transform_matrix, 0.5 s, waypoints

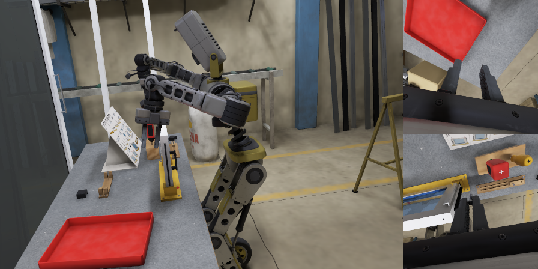R 377 -251 1089, 0 -1 -100, 0 -100 1, 8. L 364 403 1062, 21 14 -97, -96 -16 -23, 32. Base. Camera 314 1518 1436, -11 -95 -31, -99 14 -8
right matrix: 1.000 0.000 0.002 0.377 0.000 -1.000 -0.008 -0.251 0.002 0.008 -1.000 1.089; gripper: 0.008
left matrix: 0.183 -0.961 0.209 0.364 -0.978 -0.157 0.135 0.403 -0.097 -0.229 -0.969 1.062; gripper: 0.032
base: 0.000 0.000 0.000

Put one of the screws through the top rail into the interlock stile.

right matrix: 1.000 -0.008 -0.001 0.318 -0.008 -1.000 -0.001 -0.168 -0.001 0.001 -1.000 1.082; gripper: 0.000
